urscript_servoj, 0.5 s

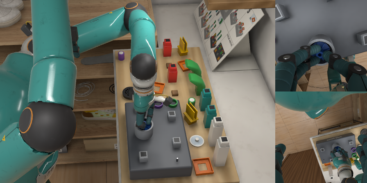R joints 154 37 -58 94 139 -106 18, 216 44 401, 0 0 -100, 0 100 0, 126, tips 0 -75 146, 12 74 147, -12 74 147. L joints 103 64 -61 121 -79 99 -18, 403 142 126, 1 3 -100, -18 -98 -3, 3, tips 0 11 146, 12 -9 147, -12 -9 147. Torso joints 429. Base. Camera 495 -622 1030, -10 70 -71, 99 14 0
servoj([2.6798, 0.6434, -1.0156, 1.6479, 2.4309, -1.8553, 0.3128]) # right
rq_move(0) # right
set_thumb([0.000, -0.075, 0.146]) # right
set_index([0.012, 0.074, 0.147]) # right
set_middle([-0.012, 0.074, 0.147]) # right
servoj([1.7920, 1.1087, -1.0563, 2.1159, -1.3839, 1.7299, -0.3172]) # left
rq_move(249) # left
set_thumb([0.000, 0.011, 0.146]) # left
set_index([0.012, -0.009, 0.147]) # left
set_middle([-0.012, -0.009, 0.147]) # left
set_torso([0.429])
set_base([0.000, 0.000, 0.0000])

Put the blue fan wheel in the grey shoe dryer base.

servoj([1.7838, 1.1080, -1.0595, 2.1231, -1.3925, 1.7239, -0.3134]) # left
rq_move(255) # left
set_thumb([0.000, 0.006, 0.144]) # left
set_index([0.012, -0.005, 0.146]) # left
set_middle([-0.012, -0.005, 0.145]) # left
